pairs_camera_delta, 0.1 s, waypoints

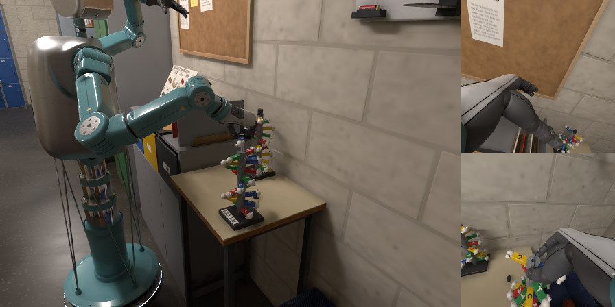R 39 -54 903, 6 55 84, 99 4 -10, 14, tips 15 24 124, 15 63 126, 7 45 64. L -236 -610 1282, 65 71 -28, -61 27 -74, 96, tips 15 12 123, 21 -106 124, 4 -106 125. Base. Camera 595, 0 -92 -38

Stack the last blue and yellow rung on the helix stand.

R: position x=+0 y=+23 z=+10 grip=-14 thumb thumb_x=+0 thumb_y=+9 thumb_z=-1 index index_x=+1 index_y=-9 index_z=-2 middle middle_x=+0 middle_y=+0 middle_z=+0 | L: position x=+0 y=+0 z=-1 rotation rx=+0.2 ry=+0.6 rz=+0.2 | base forward=+0 left=+0 turn_left=+0.0
